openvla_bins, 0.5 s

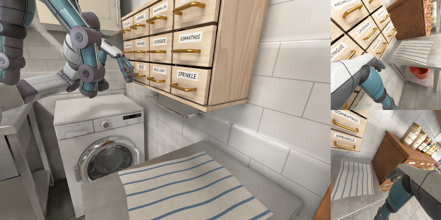R -159 -46 207, -3 94 33, 98 10 -19, 119, tips 21 -14 152, 30 130 154, 6 130 155. L -232 -144 680, -3 94 34, -98 -9 15, 119, tips 21 14 152, 30 -130 154, 6 -130 154. Camera 1250, 3 -94 -34

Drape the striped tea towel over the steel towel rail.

128 128 128 128 128 128 255 128 128 128 128 128 128 128 128 128 163 205 99 131 101 118 255 128 128 128 128 128 128 128 128 128
